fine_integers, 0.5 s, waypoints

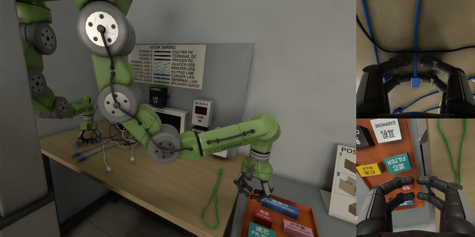R 339 -574 922, 5 0 -100, 17 99 0, 3, tips 19 -9 131, 18 10 130, -18 9 131, -18 -9 130. L 383 372 847, -2 -3 -100, 77 -64 0, 15, tips 18 15 130, 18 -17 129, -18 -16 131, -18 16 131. Base. Camera -247 -581 1336, 85 46 -28, 49 -87 6
33877,-57450,92196,2655,30841,2,296,1874,-931,13069,1842,965,13015,-1842,947,13062,-1842,-936,13047,38346,37198,84696,28281,13233,-548,1544,1819,1474,12960,1842,-1669,12947,-1842,-1588,13052,-1842,1579,13062,0,0,0

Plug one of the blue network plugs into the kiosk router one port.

33929,-57372,92244,2655,30839,-4,265,1871,-963,13044,1842,988,13030,-1842,902,13033,-1842,-971,13030,38186,37169,84386,28154,13461,-617,293,1820,961,13080,1842,-818,13077,-1842,-1548,13069,-1842,1606,13091,33,2,-8
